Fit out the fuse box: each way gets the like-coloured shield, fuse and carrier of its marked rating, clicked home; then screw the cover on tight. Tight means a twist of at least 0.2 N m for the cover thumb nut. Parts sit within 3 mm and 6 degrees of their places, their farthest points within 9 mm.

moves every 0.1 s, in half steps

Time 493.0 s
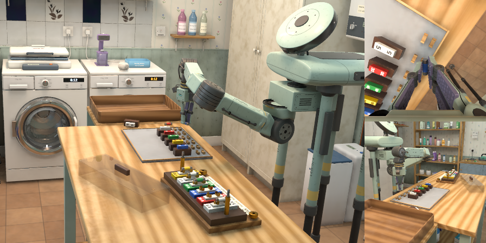C516 R514657789499600500568500573012e533607704

R509488383500478498500
R509490383500478498500e563512401
R509490381498478498500e567516407
R509490381498478500500
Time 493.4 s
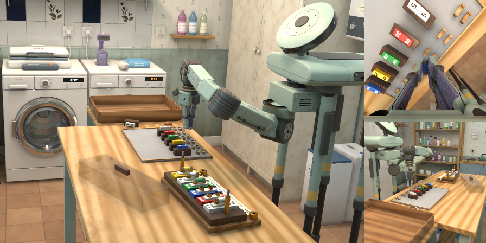C516 R517654765499600500556500583012e546608684

R509490381498478500500
R509490383500478498500
R509490381500478498500
R509488381498478498500
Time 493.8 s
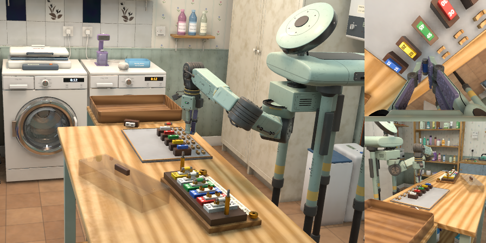C516 R519652741499600501542500591012e563612668

R509488385498478500500
R509490383498478500500
R509490379500478500500e598498465
R509488381498478498500e596490473
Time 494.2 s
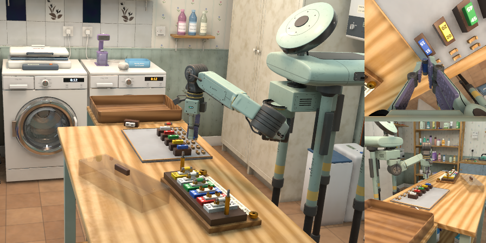C516 R521650717499600501528500596012e582615658

R509488385498478500500e583498480
R509490383498478500500e581494488
R509490381500478500500e582482496
R509488383498478500500e568486499
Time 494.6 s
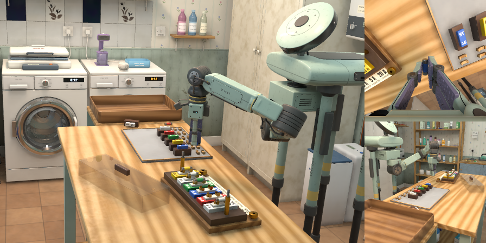C516 R523648693499600501512500599012e599613656

R509488381498478500500
R509490381498478500500
R509490381498478500500
R509490383498478500500
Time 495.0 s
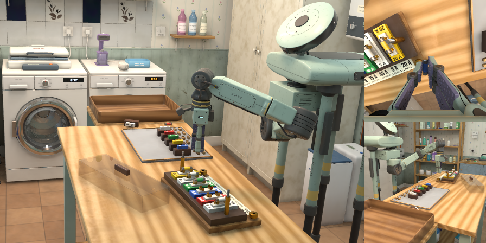C516 R525645669499600500497500600012e609614655

R507490385498478500500e521486506
R507490383500478500500e517470513
R509488383498478500500
R509490383498478500500
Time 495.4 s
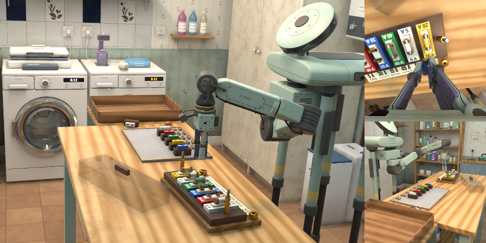C516 R527643645500600500481500598012e612611657

R507494383498478500500
R505498383498478500500
R506502387498478500500
R506516397498480500500
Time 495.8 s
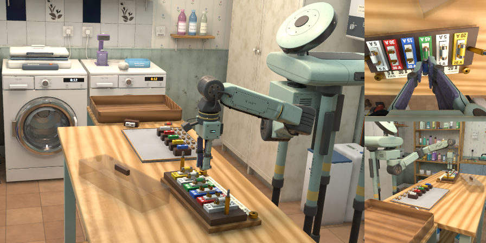C516 R529643621500600501466499594012e608611656

R506528413496482500500
R500534448496488500500
R498532478
R496522498
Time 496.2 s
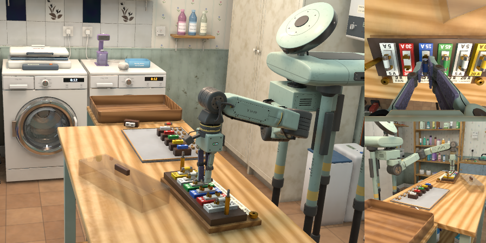C516 R530649612500600499459500591012e605614655

R498510502
hold
hold
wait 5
R500506502502500498500
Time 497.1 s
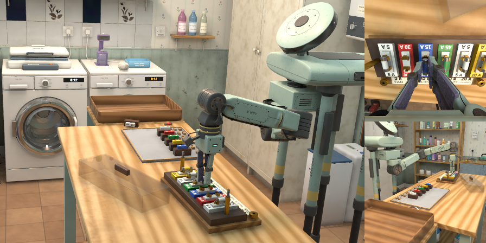C516 R530650612499600499460501591012e606615655

R500512502
R500514500
R500512500500500498510
R500508500500500498505
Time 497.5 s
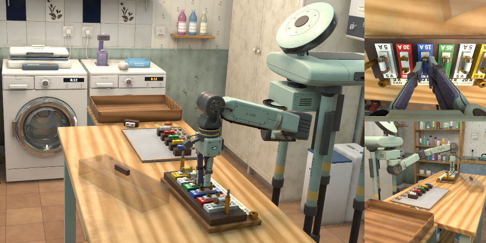C516 R530652612501600500459500591013e605616654

R500504500500500500500
hold
R500498500
R498490500
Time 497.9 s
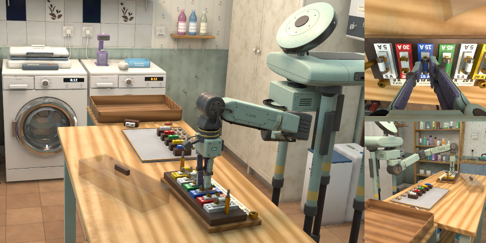C516 R530653612501600500459500591017e605616654

R500484502
R504486502
R508492501
hold
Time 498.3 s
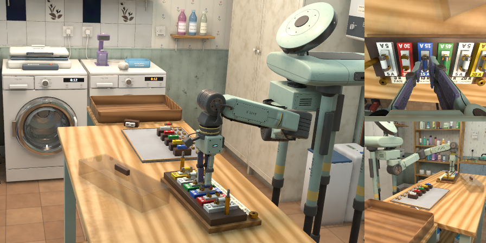C516 R530650613501600500459500591017e605615655

hold
hold
R500500500500500500490
hold
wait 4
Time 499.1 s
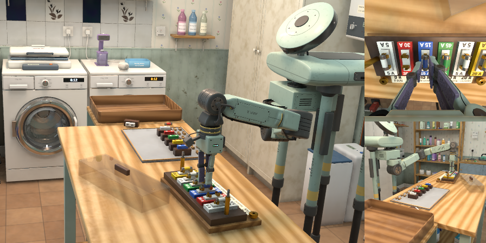C516 R531650613501600500459500591012e606615655

hold
hold
R500506500
R500514500
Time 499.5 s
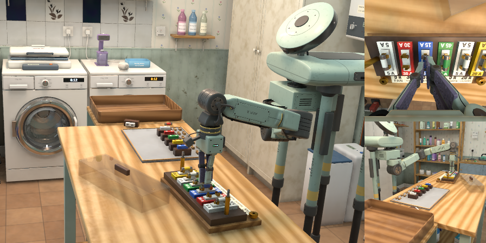C516 R531651613501600500459500591004e606615655

R500524500
R500526500
R500526500
hold
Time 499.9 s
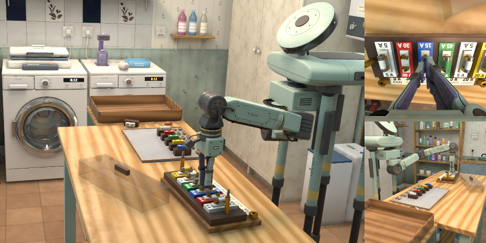C516 R531652613500600499459501591003e607616654

R500522500502500498497
R500514500
R500508500
R498502500
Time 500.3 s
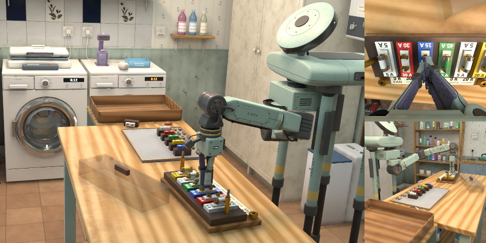C516 R531652613501600499459501591000e607616654

R498498500
hold
R500500500500500500507
hold
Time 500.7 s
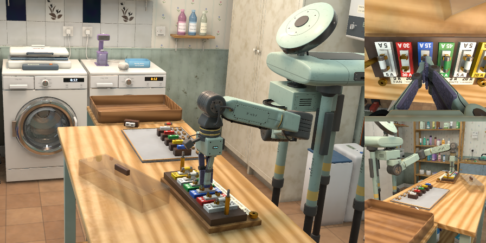C516 R531652613501600500459501591000e606616655

R500500500
hold
hold
R500486502
R499472508
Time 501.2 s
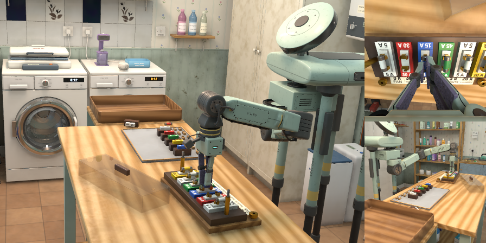C516 R531651613501600500459501591004e606615655

R495462536
R489464571500500500520
R483474600500498500500
R480486612
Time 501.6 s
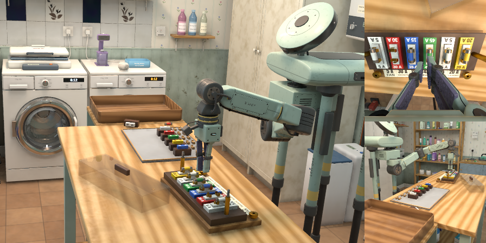C516 R528644625501600499459501591011e608611656

R481496618
R481502622
R481504620502498500500
R481506620
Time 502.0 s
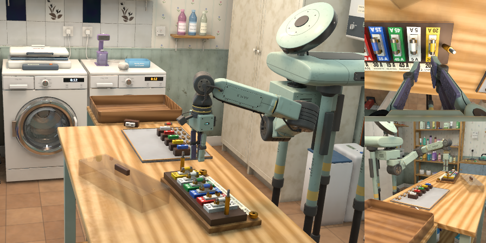C516 R524644649501600499458501591024e610608658

R481506620
R481506622
R479508622
R479508620502498500500e464488507
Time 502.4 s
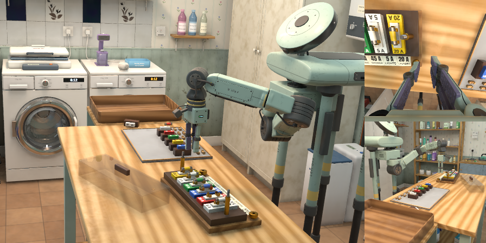C516 R521646674501600499458501591024e606605659

R479506620e450508498
R481506618e442508500
R479508622e436500507
R481506620500498500500e427506509
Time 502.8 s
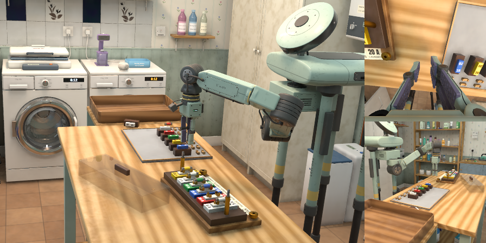C516 R516647698501600499457501590024e595604660

R481506620e421504514
R481506618502498502500e422496524
R479506620e412504529
R481506620e408504535
